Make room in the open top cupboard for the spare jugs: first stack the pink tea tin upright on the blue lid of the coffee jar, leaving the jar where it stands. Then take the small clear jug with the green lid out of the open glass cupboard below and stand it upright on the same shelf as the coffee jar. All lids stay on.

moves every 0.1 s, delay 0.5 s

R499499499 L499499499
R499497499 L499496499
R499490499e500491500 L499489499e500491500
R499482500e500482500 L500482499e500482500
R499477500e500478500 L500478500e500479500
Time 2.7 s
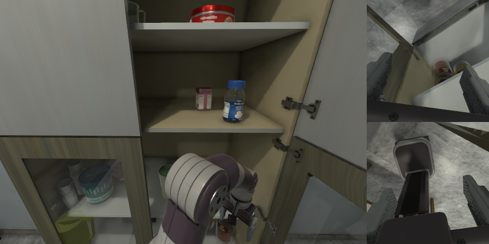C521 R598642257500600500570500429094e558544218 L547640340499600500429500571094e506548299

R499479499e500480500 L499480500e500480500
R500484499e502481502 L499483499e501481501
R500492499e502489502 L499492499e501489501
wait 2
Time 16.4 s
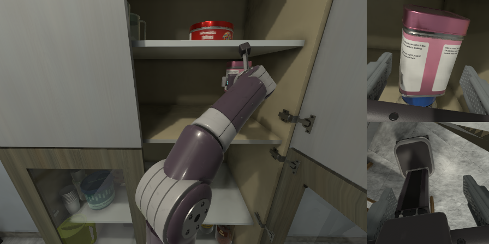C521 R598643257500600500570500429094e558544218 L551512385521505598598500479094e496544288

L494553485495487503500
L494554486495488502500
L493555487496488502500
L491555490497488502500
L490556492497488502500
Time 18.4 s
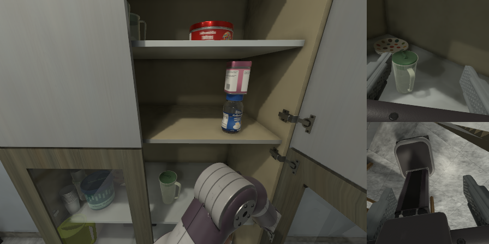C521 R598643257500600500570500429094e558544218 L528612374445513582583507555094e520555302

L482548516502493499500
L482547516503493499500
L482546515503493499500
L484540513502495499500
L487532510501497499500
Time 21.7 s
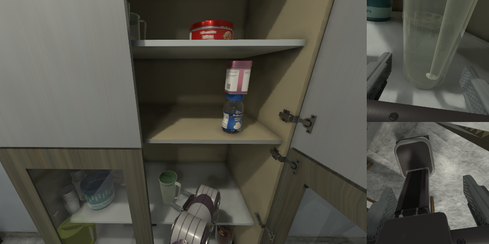C521 R598643256500600500570500429094e558544217 L486682411417508555555500584094e521616350

L492498504
hold
hold
L500499498
L500499499500500500460
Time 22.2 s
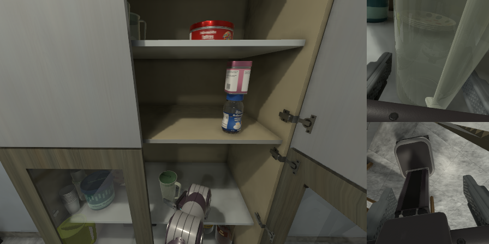C521 R598643257500600500570500429094e558544217 L477683417417509555555500584094e514618354

L500499499500500500460
L500499498500500500490
L500499498500500500490
L500499498500500500490
hold
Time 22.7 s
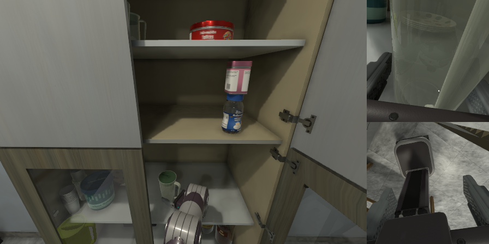C521 R598643257500600500570500429094e558544217 L474683419417509555555500584094e512618354

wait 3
L500492497
L500484495
L501475491500499500500
L503468485500497500500
L504462476501496500500
L505458469501496500500
L506457465500495501500
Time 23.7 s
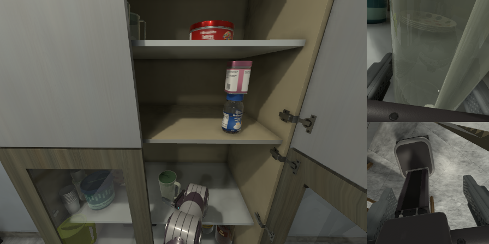C521 R598643257500600500570500429094e558544217 L475682418417509555555500583086e513617354

L506458463500494501500
L506458462500495501500
L506460461500495500500
Re499500500 L505461461500495500500e504463474
L505461461500496501500
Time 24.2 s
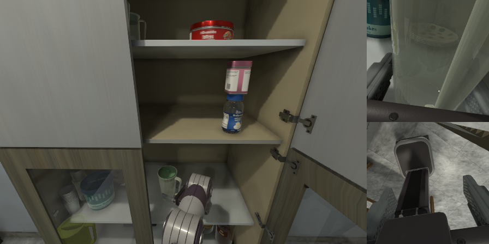C521 R598643256500600500570500429094e558544217 L477665409415510552553499585086e515599348

L505461461501496501500
L505460461501495500500
L505460461500496500500
L504460461500496501500
L503460462
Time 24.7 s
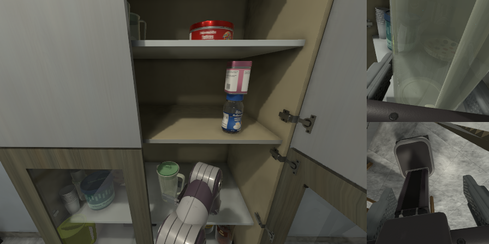C521 R598643257500600500570500429094e558544218 L480643388412510546546500589086e517577334

L503459463500497500500
L503458468500498500500
L502455474
L502451482500501500500
L503448490500502501500
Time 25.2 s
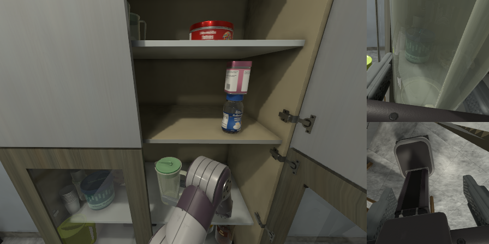C521 R598643257500600500570500429094e558544218 L483622368410509542542500591086e514559315

L504446496500503501500
L504445500501504501500
L503444503501505501500
L503445504501506501500
L503445506501506500500
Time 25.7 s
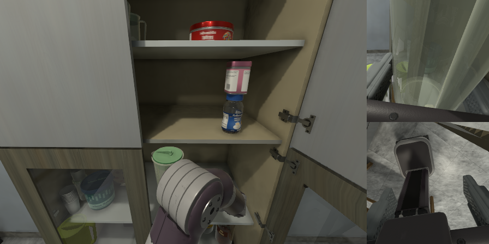C521 R598643257500600500570500429094e558544218 L485599353410510541542500591086e501548294

L503446508501507500500
L503453510501507501500
L503461513501506501500
L504471519501506501500
L505480526502507501500
